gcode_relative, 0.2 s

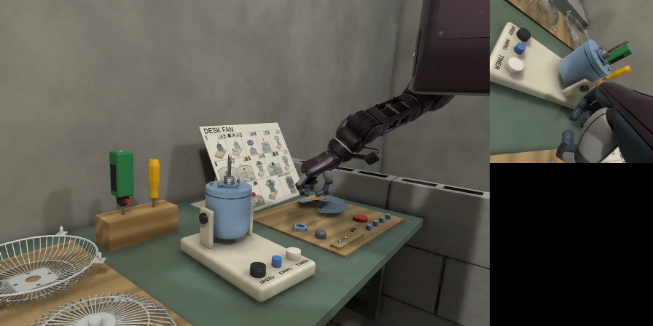R 325 -181 132, 15 -12 -98, 75 66 3, 7, tips 14 25 90, 15 53 91, 5 36 62, -8 33 56, -18 33 50. Base. Camera 75 569 363, 50 -85 -20, -86 -51 4

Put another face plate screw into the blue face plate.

G91 G1 X-28.1 Y-24.2 Z-29.3 A-1.0 B-1.7 C-6.3 S6.7
